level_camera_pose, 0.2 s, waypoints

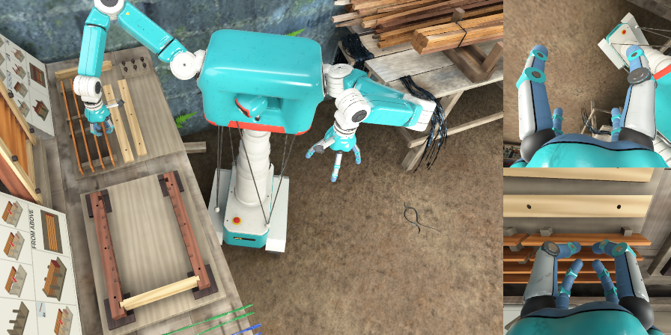R -490 1152 985, 0 100 -1, -38 -1 -93, 28, tips 0 -21 123, 19 0 122, 0 20 122, -19 0 122. L 294 910 703, 0 100 0, -99 0 10, 126, tips 0 73 123, 73 0 123, 0 -73 123, -73 0 123. Base. Camera 1253, 5 81 58, 100 -6 0
R378788496500600499462499407028t500500500i500500500m500500500r500500500 L574728426500600500401500510126t500500500i500500500m500500500r500500500 B500500500

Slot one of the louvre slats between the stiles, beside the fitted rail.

R378789496500600499462499407032t500498501i504500501m500502501r496500501
